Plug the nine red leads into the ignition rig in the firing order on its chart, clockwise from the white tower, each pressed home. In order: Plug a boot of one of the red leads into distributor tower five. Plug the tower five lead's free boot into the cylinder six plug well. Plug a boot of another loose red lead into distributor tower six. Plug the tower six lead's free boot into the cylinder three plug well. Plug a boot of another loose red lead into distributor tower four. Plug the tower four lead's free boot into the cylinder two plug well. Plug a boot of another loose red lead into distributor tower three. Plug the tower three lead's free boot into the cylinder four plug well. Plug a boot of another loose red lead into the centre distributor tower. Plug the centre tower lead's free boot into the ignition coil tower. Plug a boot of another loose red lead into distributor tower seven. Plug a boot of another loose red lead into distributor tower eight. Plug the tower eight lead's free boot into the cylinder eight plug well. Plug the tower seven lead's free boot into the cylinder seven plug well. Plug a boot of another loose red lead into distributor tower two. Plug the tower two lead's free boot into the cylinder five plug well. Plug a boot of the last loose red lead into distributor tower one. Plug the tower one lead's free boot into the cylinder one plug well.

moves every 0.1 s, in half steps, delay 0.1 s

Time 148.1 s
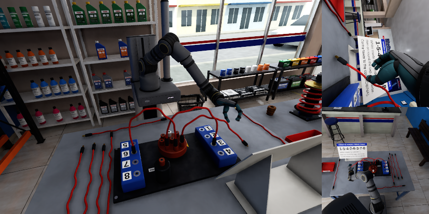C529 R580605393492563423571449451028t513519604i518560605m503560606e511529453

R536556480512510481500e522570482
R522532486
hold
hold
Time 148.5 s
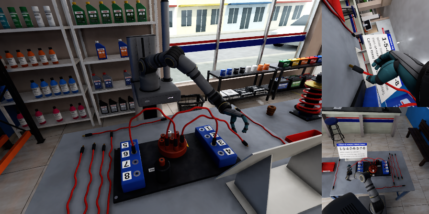C529 R587617390495570429561446442028t513519604i518560605m503560606e516542450

hold
hold
hold
hold
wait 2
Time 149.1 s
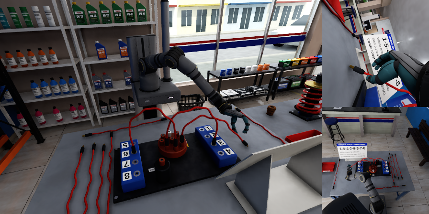C529 R588617390496570429561446442028t513519604i518560605m503560606e516543450

R498496500500500498500
hold
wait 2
R507516495500498504500
R515532490499494506500
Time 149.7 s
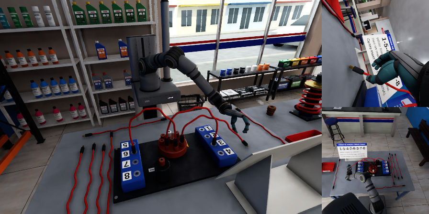C529 R588617390496570429560445442028t513519604i518560605m503560606e516542449

R520544482499492508500
R519544478499492506500
R511538477
R504528478500498502500
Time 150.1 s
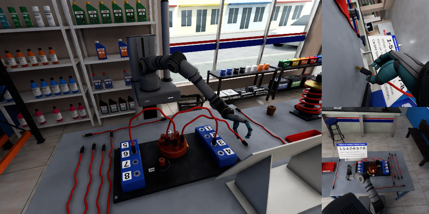C529 R591624387496570429565448445028t513519604i518560605m503560606e519549449

R502516486
R499506494
hold
hold
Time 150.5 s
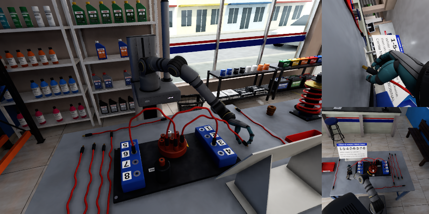C529 R592628384495570429566448445028t513519604i518560605m503560606e520554449

Rt500505500i500496500m500494500
hold
Rt500505500i500496500m500494500
Rt500504500i500495500m500494499
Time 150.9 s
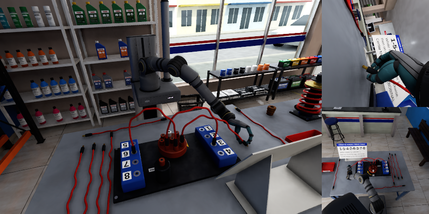C529 R592628384496570428566448445020t513523604i518556605m503555606e520554449

Rt500504500m500494500
Rt500504500i500495500m500494500
Rt500499500i500495500m501500500
Rt500499500i500495500m500501499
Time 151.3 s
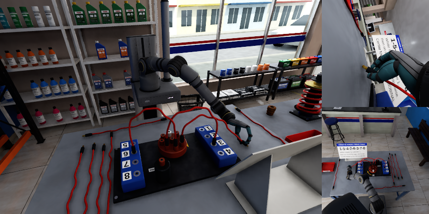C529 R592628384496570428566448445013t513525605i518551605m503550606e520554449

Rt500506498i500498499m500496498
Rt501516495i499494497m500493498
Rt502523492i499489495m500491497
Rt502523492i499488495
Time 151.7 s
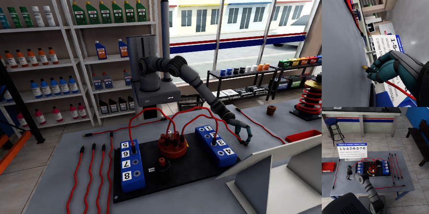C529 R592628384496570428566448445010t513526604i518550605m503549606e520554449

Rm501491496
hold
hold
R498470500500498504500t501521492
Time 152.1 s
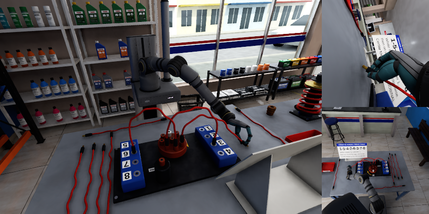C529 R592628384496570428566448445009t513527604i517550605m504549606e520554449

R496440502497496508500
R493410505494494517500
R487402511491492527500
R478406516490488535500
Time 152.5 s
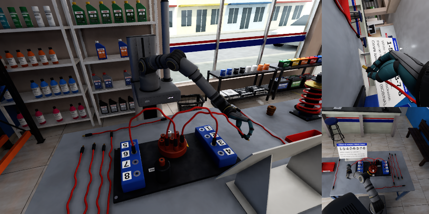C529 R591617385493567427571452449009t513527604i517550605m504549606e518546450

R466420520490488539500e472418521
R449442527489488541500
R432460535489488541500
R413478541487488541500m500490495
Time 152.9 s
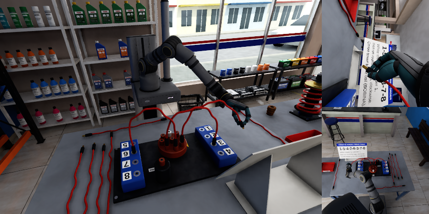C529 R584603389483559421585468458009t513527604i517550605m504549606e513530454

R399490543488488539500
R388502532490488539500
R384510515490488537500
R395518485493492531500
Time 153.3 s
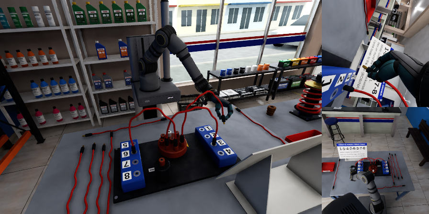C529 R565601396477547415594488468009t513527604i517550605m504549606e506518460

R414526460494494521500e472500481
R439534451496498514500
R460536457
R481526474
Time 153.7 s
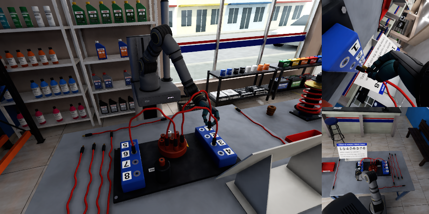C529 R550606389474541412596500472009t513527604i517549605m504549606e501517458

hold
hold
hold
hold
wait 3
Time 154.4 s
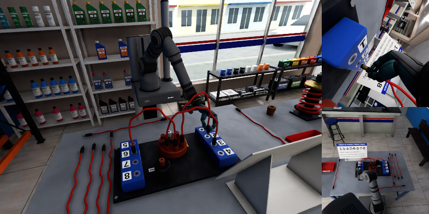C529 R549608387474541412596500471009t513527604i517549605m504549606e501519455

R500506500508496503500
R500514500513494505500
R500518498514496504500
R498518498
hold
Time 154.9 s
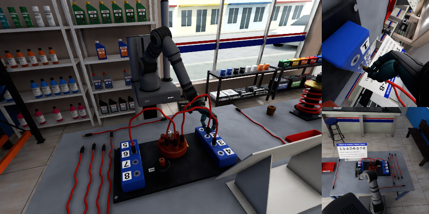C529 R549611387475545414596504474009t513527604i517549605m504549606e501519455

hold
R498504500
Rt501520492i500489496m500489495
hold
hold
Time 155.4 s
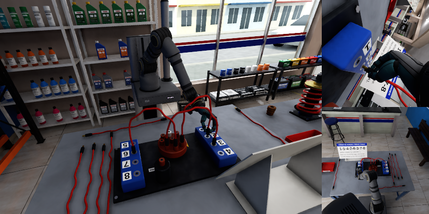C529 R549612387475546415596504474009t512527604i518549605m503549605e501519454

R498498500
R498492500
R498490502
R498492504
hold
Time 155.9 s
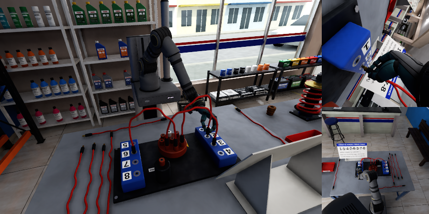C529 R549611387475546415596504474009t512527604i518549605m502549605e500519455

R498502500
R498506500
R498510500
hold
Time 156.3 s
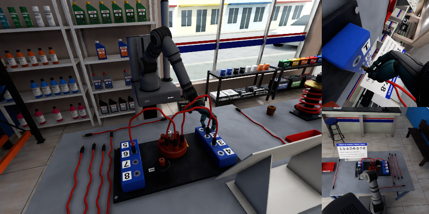C529 R549611388475546415596504474009t512527604i518549605m502549605e501519455

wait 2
Rm502488494
hold
R498500498
R498502498
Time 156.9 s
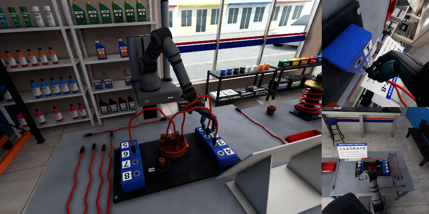C529 R549612388475546415596504474009t512527604i518549605m503549605e501519455

hold
R498500500
hold
hold
